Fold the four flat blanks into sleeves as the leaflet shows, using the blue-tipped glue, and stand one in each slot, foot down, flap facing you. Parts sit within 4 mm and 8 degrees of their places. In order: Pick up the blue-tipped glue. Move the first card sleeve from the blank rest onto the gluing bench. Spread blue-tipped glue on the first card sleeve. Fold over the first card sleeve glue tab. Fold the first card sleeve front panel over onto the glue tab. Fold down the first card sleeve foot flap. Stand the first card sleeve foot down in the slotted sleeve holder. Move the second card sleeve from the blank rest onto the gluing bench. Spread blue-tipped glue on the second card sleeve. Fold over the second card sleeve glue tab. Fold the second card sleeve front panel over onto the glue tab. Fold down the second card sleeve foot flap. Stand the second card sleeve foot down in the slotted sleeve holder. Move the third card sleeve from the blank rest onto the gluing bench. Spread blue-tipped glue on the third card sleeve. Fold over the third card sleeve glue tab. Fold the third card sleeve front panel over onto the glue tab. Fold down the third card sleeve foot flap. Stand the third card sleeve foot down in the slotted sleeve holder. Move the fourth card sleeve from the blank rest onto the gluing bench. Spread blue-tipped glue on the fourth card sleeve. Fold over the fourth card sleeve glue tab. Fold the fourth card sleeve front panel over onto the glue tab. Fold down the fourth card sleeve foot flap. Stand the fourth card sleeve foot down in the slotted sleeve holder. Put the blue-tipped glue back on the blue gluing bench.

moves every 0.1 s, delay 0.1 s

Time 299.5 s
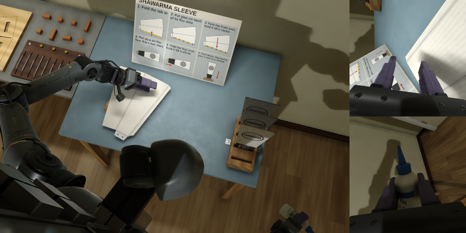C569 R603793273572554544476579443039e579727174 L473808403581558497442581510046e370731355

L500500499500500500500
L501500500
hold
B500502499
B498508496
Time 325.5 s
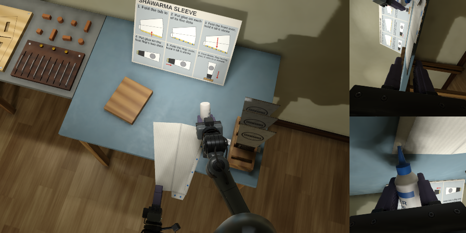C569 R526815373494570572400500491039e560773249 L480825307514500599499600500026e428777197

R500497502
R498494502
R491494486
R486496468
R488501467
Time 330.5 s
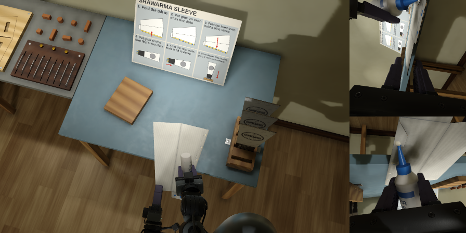C569 R506815322494570572400500491039e564781218 L480825307514500599499600500026e428776198

R491492493
R483492480
R479493473
R480493475
R489496486
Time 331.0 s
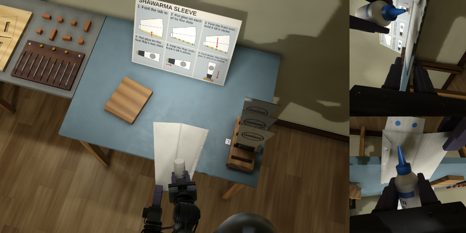C569 R498811312493570572400500491039e558780215 L480825306514500599499600500026e428776198

R497498496
hold
R500500500
hold
hold
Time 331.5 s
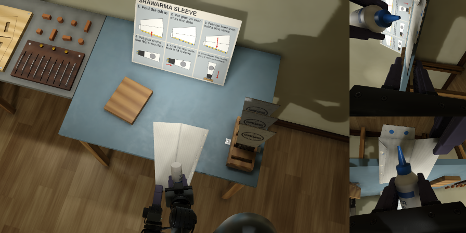C569 R497810311494570572400500491039e557780215 L480825307514500599499600500026e428776198

R507488508 L500501501500501499474
R513476515 L499501501
R515474517 L499500502
R513477515
R510482512501499498500
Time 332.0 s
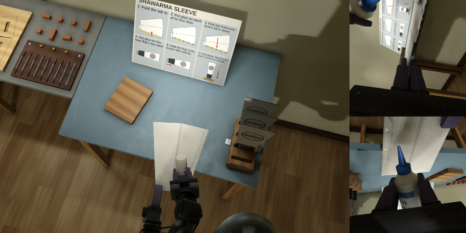C569 R503800318493570571400500491039e557779220 L480825307515500599500600500000e428776198

R507486510501497497500
R506488509501495495500e498499507
R505489509501493494500e494499503
R504491510501492492500e497499505
R503492510502490490500 L500499500500500502500
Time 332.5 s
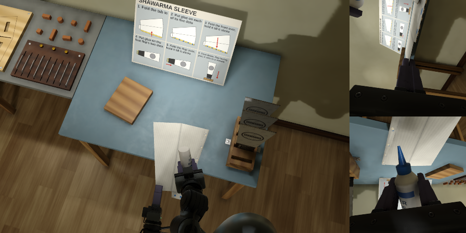C569 R506794323493569572402510480039e556779223 L480825307515500599500600500000e428776198

R503493511502487489500 L501495500502500512500
R502494511502486487500 L502490500504500523500
R502495511503484485500 L502488500504500528500e487498508
R500496510503482484500 L503488500504500530500e488498510
R499498511503480482500 L505489499505500530500
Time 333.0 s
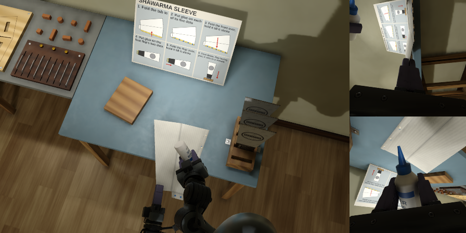C569 R507791329490568573418536455039e562779232 L481820307515500599460591506000e423775201

R499499511504478481500 L507490499505500529500
R499499510503479482500 L508491499504500529500
R499499508503482484500 L508491499504500529500
R499499508503483485500 L509492498504500529500
R498500507503483485500 L510494498505500529500
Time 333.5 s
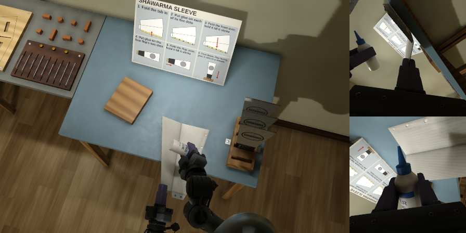C569 R506790335486568572457561434039e572778240 L485815306515500599418556513000e421775204

R498500507503483485500 L512495498505500529500e501502510
R499501507502484486500 L512496499504500529500
R499500508502484486500 L511497499504500529500
R499500507503483485500 L512499498504500529500
R499500507503483485500 L512501498504500530500
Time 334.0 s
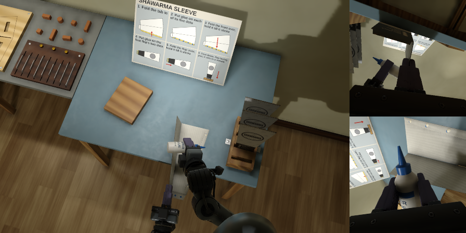C569 R506791339483569570499571430039e578776244 L492813305515499599401503515000e424777208

R499500507502485487500 L513502498504500530500
R499503504501491492500 L512503498504500529500
R499508501501497498500 L511505498504500529500e507502510
R500516499 L511506498504500529500
R500522499 L510507498503500529500
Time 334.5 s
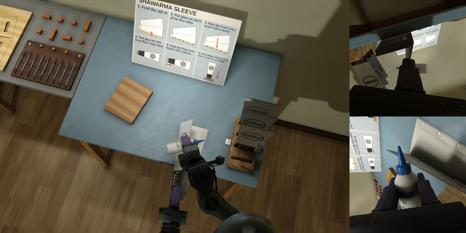C569 R505795341481569570518572433039e578777243 L498815304515499599416448512000e429778213

R500526500500500500500 L510508498503500529500
R500526500 L508509499503501527500
R500522500 L505506499502501516500
R499517499e495503492 L502502500500500505500
R500511499
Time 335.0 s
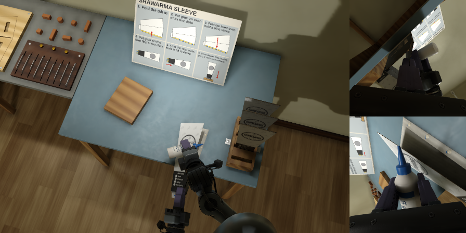C569 R505808341481569570518572433039e577778238 L502818303515499599440420508000e432779215

R500507500
R501504501
R500501500
hold
hold
L500501500500500500513
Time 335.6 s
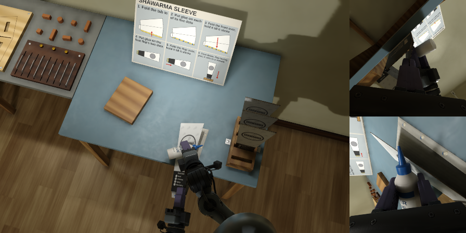C569 R505810341481569570518572433039e576778238 L502818304515499599440420509000e432779215

hold
L500500500499500500500
hold
L499500498
R501501500 L498500489
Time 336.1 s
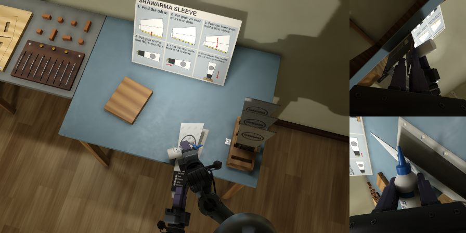C569 R505810341481569570518572433039e576778238 L502818303515500599440420509013e432779214

L497500480e496498482
R502502499 L495501476500500501500e496498478
R502503499 L493502477501500502500e494497480
R503506499 L486506486502501507500e490496485
R505509499 L479510494503502512500e486495493
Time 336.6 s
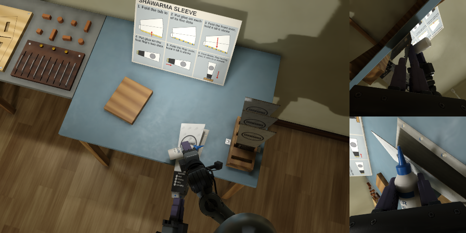C569 R506811340481569570518572433039e577779237 L499819293516500599443419509013e430778206

R505512500 L475513498503503515500
R504513500 L474513500503503516500
R503512499 L474513500504502517500
R502510499 L474514499504502517500
R502509500 L474514499503503516500
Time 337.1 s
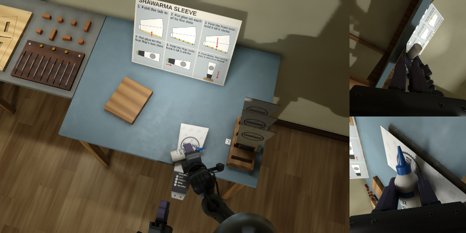C569 R509818340481569570518572433039e578779235 L483827292521499598473404505013e420775206

R501507500 L473514499503503516500
R500505500 L473514499504502516500
R500504500 L476513499503502515500
R500504500 L486507500502501509500
L495502500
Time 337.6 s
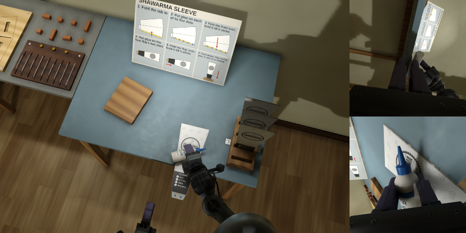C569 R509820340481569570518572433039e578779234 L471833291525500597499400500013e414773207

L501500500500500500500
hold
L499500500
hold
hold
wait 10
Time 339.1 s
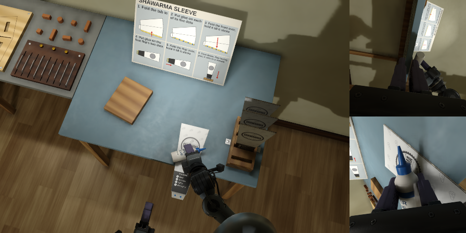C569 R509820340481569570518572433039e578779234 L471833291525500597499400500013e414773207

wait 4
R500503499
R500500499
R500497499
R499492499
R498488500
R499491501
hold
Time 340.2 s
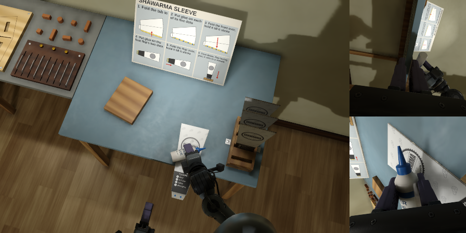C569 R508816340481569569518572433039e578779235 L471833291525500597499400500013e414773207

hold
R500500500
R499499499499501501500
R497491493497506507500
R493484484495511514500
